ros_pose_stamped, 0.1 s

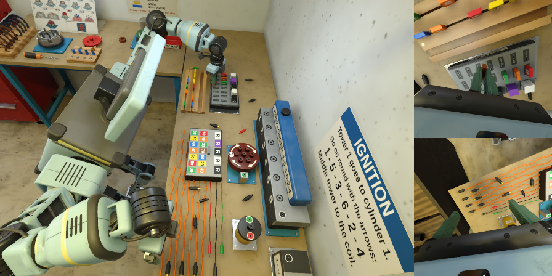R 440 -373 268, 0 0 -100, 0 100 0, 110. L 467 467 100, 0 0 -100, 39 92 0, 8. Base. Camera 543 -495 912, -5 58 -81, 98 17 6
right_pose: {position: {x: 0.4403, y: -0.3725, z: 0.2683}, orientation: {x: 0.000, y: -1.000, z: 0.000, w: 0.000}}
right_gripper: {position: 0.1100}
left_pose: {position: {x: 0.4670, y: 0.4666, z: 0.0996}, orientation: {x: -0.201, y: -0.980, z: 0.001, w: 0.000}}
left_gripper: {position: 0.0076}
base: {forward: 0.0000, left: 0.0000, turn_left: 0.000}

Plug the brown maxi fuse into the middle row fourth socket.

right_pose: {position: {x: 0.4404, y: -0.3725, z: 0.2683}, orientation: {x: 0.000, y: -1.000, z: 0.000, w: 0.000}}
left_pose: {position: {x: 0.5068, y: 0.4840, z: 0.0935}, orientation: {x: -0.011, y: -1.000, z: -0.001, w: -0.002}}
left_gripper: {position: 0.0000}
